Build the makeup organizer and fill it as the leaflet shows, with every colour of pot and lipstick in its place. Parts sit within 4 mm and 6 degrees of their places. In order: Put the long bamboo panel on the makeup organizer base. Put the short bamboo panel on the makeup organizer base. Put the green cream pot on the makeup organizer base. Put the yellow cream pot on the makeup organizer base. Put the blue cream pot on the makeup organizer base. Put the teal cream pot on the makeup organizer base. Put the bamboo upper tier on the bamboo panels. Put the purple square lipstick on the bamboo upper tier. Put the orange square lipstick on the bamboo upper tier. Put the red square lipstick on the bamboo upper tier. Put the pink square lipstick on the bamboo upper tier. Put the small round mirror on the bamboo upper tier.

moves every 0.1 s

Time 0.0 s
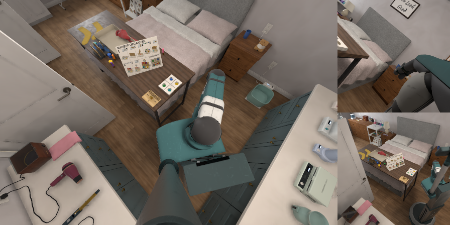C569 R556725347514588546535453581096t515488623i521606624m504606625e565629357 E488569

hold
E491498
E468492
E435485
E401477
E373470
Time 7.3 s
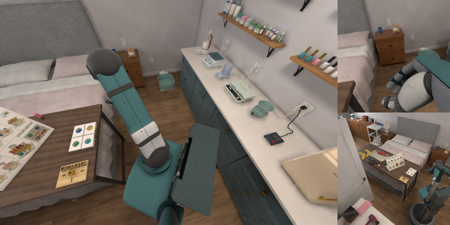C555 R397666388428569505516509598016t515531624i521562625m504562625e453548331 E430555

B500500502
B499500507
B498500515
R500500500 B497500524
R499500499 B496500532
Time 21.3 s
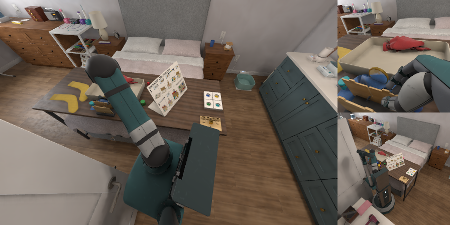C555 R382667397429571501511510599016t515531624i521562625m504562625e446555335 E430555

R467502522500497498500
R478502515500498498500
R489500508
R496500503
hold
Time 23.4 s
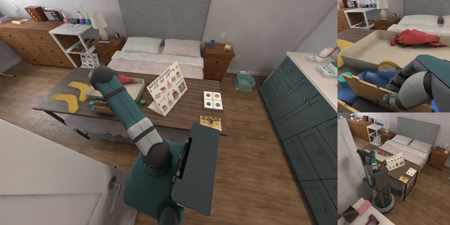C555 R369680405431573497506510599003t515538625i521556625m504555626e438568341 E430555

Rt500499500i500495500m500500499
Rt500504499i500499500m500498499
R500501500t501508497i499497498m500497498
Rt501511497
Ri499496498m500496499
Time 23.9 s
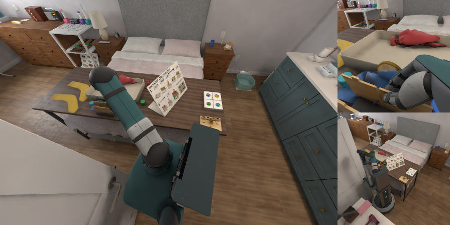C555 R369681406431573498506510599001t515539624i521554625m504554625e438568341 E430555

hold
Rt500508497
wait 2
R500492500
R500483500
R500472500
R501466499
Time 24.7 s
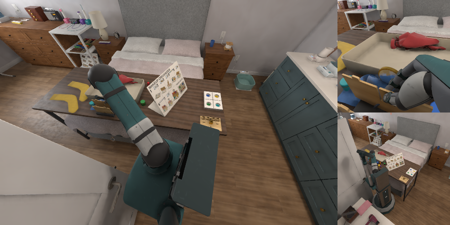C555 R369674406431573498507510599000t515539624i520554625m504554626e440564339 E430555

R504458499
R509452498500501500500
R517453497500502500500
R524459496500503500500
R522470496
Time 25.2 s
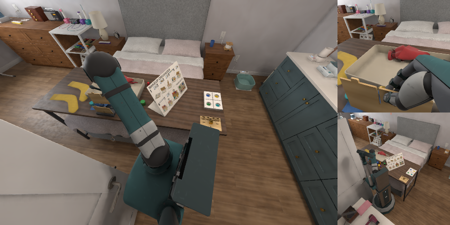C555 R376652405431573500509509599000t515539624i520554625m504554626e450549330 E430555

R516480497500502500500
R508490498
hold
hold
hold
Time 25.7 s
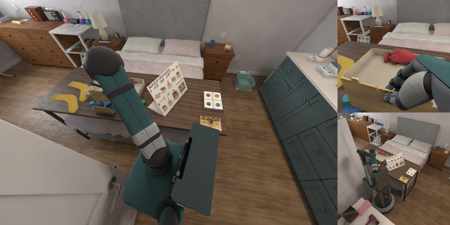C555 R380647404431573501511509599000t515539624i520554625m504554626e454545327 E430555

R500489500
R500476500
R500460500
R500451500
R501444500t500507498m501496498
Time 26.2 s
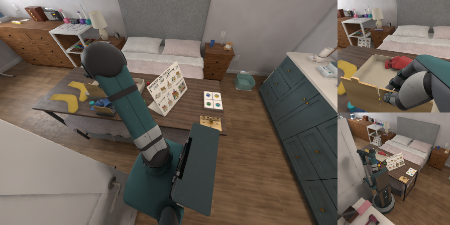C555 R380630404431573501511509599000t515539624i520554625m504554626e459539320 E430555

R505444501500501500500
R518451502500503500500
R531460505501505500500
R544475506501507500500
R552488508501508500500
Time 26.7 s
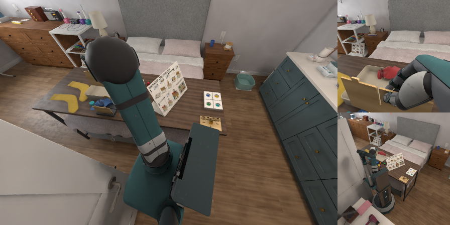C555 R395609406431572507519508598000t515539624i520554625m505553625e470532309 E430555

R555497509501509499500
R556500509502509499500
R557501509502510500500
R558501509502511500500
R558501510501511499500
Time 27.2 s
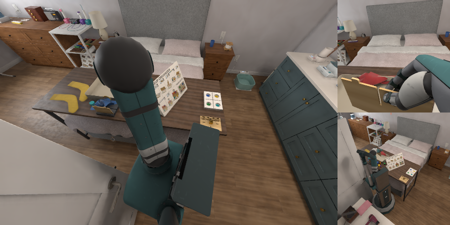C555 R423609411434572522536505593000t515539624i520554625m505553625e479529302 E430555

R558501510501511499500
R558500510501511499500
R559501509502512499500
R559500509502512499500
R559501509501512499500
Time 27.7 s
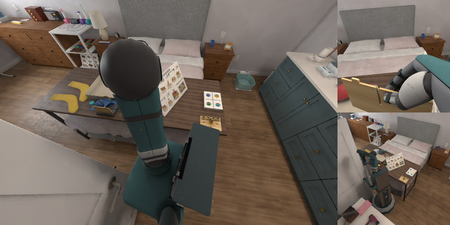C555 R452609416441572536554502584000t515539624i520554625m505553625e484528297 E430555

R559501510501512499500
R559501510502512499500
R559501509502512498500
R559501509501512498500
R559500509501512499500
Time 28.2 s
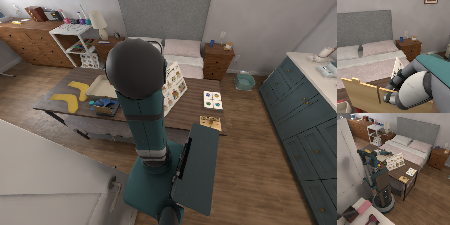C555 R481609421450572549570500571000t515539624i520554625m505553625e486528297 E430555

R559500509501512499500
R559501509502511498500
R560501509502511498500
R560501509501511498500
R559501509501511498500
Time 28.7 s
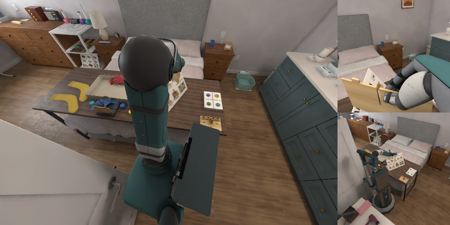C555 R507609426461572558581497558000t515539624i520554625m505553625e489529303 E430555

R559501509501510498500
R559501509501510498500
R559503508501510498500
R557508508501509498500
R549522507501508499500
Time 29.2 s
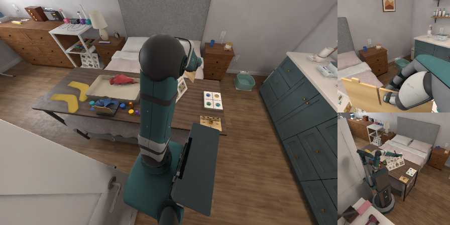C555 R535610431473572564590494544000t515539624i520554625m505553625e496532312 E430555

R539537505501506499500
R524549503
R512555501501502499500
R504556499
R501552499
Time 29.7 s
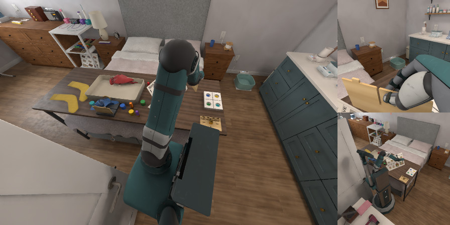C555 R546637432477571566592493539000t515539624i520554625m505553625e505540327 E430555

R501540499
R500528499
R500514499
hold
hold
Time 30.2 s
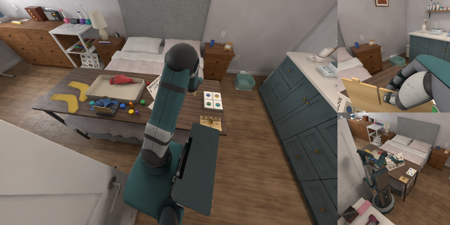C555 R546647432478571567592493539000t515539624i520554625m505553625e509546334 E430555

hold
B498500501
B492500505
B484500510
B474500516
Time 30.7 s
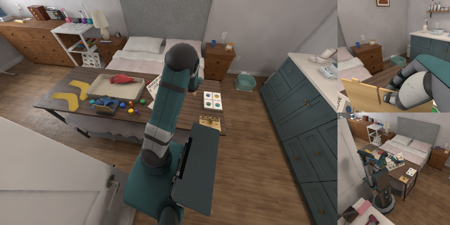C555 R547647432478571567592493539000t515539624i520554625m505553625e508546334 E430555

B465499522
B457499527
R500500500 B450499531
B444498534
B438498539
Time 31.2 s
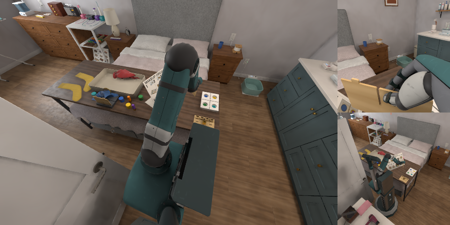C555 R546647432478571567592493539000t515539624i520554625m505553625e507546335 E430555

R500500500500500500500 B434498540
B430497542
B428497546
B426497545
B426497544
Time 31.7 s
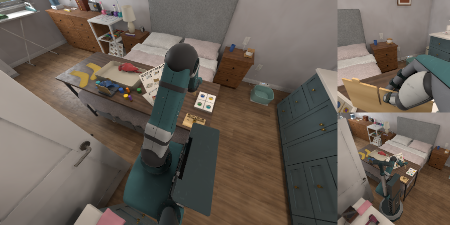C555 R546647432478571567592493539000t515539624i520554625m505553625e509546334 E430555

B427497545
B430497543
B433497541
B437497538
B443498534
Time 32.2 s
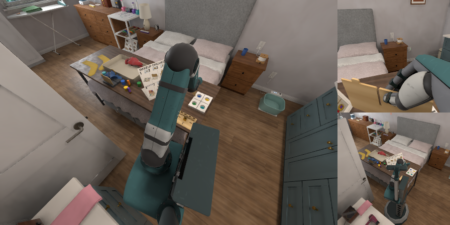C555 R546647432477571567592493539000t515539624i520554625m505553625e508546334 E430555

B449498530
B457499526
B464499521
B473499516
R500499500 B482499511
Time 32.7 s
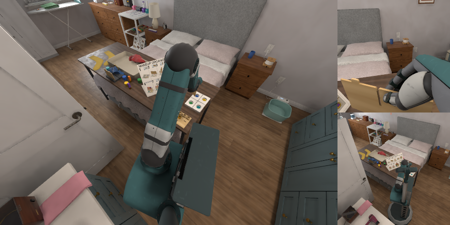C555 R546647432477571567592493539000t515539624i520554625m505553625e507546334 E430555

B491499505
hold
hold
B500500500
B499500501
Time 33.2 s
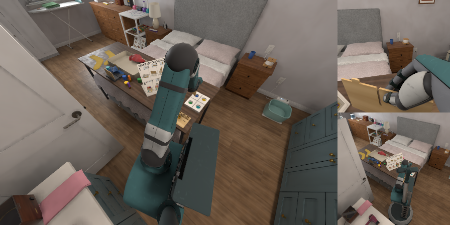C555 R547647432478571567592493539000t515539624i520554625m505553625e509546334 E430555

B496500504
B492500507
B488500510
B485500512
B482500515
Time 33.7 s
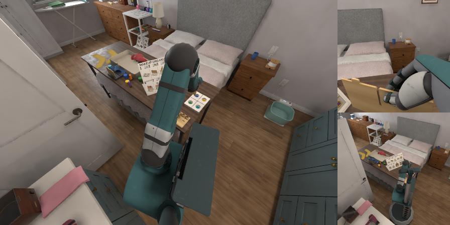C555 R547647432478571567592493539000t515539624i520554625m505553625e508546334 E430555

B478500519
B474500522
R500500500 B470499525
B467499528
B463499530
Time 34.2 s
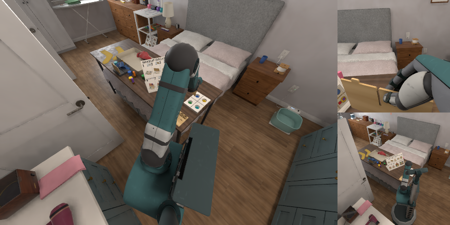C555 R547647432478571567592493539000t515539624i520554625m505553625e507546334 E430555

B460499532
B457499536
B454498540
R499500500 B451498543
B448498545
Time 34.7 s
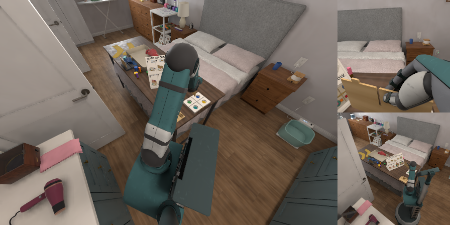C555 R546647432478571567592493539000t515539624i520554625m505553625e507546335 E430555

B445498546
B442497550
B440497552
B437497553
B435497555
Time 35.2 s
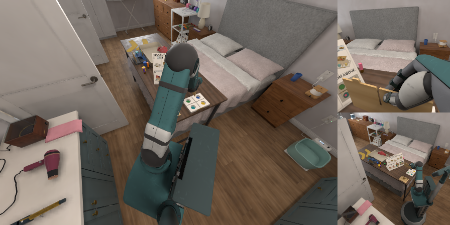C555 R546647432478571567592493539000t515539624i520554625m505553625e509546334 E430555

B433496558
B431496560
R499500501 B429496560
B428496561
B426495563
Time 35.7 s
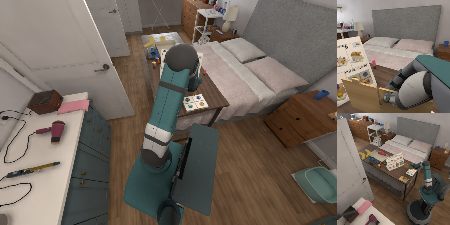C555 R546647432477571567592493539000t515539624i520554625m505553625e506546335 E430555

B425495565
B423495565
B422495565
B421495567
B421495568
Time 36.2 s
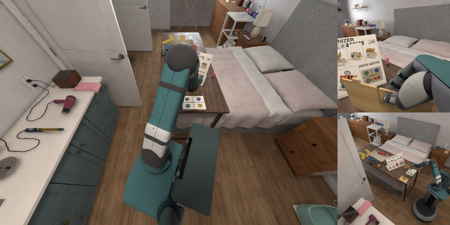C555 R546647432477571567592493539000t515539624i520554625m505553625e506546335 E430555

B421494568
B420494568
B420494567
R500500500 B420495566
B420495566
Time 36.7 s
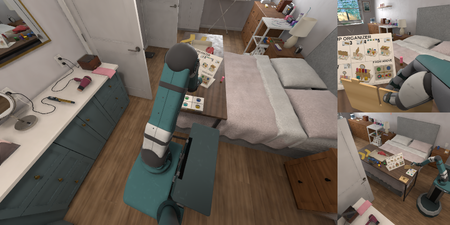C555 R546647432477571567592493539000t515539624i520554625m505553625e506546335 E430555

B420495567
B421495567
B422495566
B423495565
B424495564
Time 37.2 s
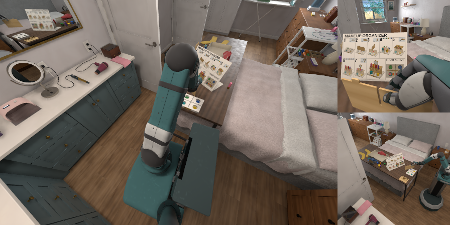C555 R546647432477571567592493539000t515539624i520554625m505553625e506546335 E430555

B425495562
B426496560
B428496559
B430496558
B431496557
